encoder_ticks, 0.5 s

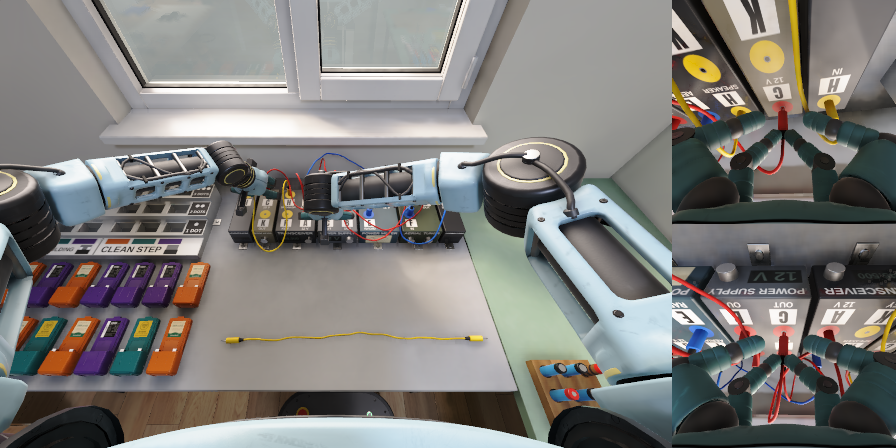R joints 89 4 -115 77 59 -61 -1, 573 25 98, 52 -1 -85, 0 100 -1, 32, tips 19 -24 109, 19 25 109, -19 8 132, -19 -11 132. L joints 87 38 -111 78 68 -44 -46, 648 208 102, 50 -6 -86, 17 98 3, 32, tips 19 24 109, 19 -24 109, -19 -10 133, -19 8 134. Torso joints 724. Base. Head 0 53. Camera 129 1 636, 60 0 -80, 0 -100 0
3057,2091,737,2926,2719,1358,2040,32,19,-24,109,19,25,109,-19,8,132,-19,-11,132,3038,2478,787,2941,2824,1552,1528,32,19,24,109,19,-24,109,-19,-10,133,-19,8,134,724,0,0,2048,2048,2651

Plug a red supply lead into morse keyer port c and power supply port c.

3050,2089,735,2915,2716,1365,2037,32,19,-24,109,19,24,109,-19,0,128,-20,-5,130,3030,2467,789,2922,2828,1557,1521,32,19,24,109,19,-24,109,-19,-1,130,-19,-1,130,724,0,0,2048,2049,2651
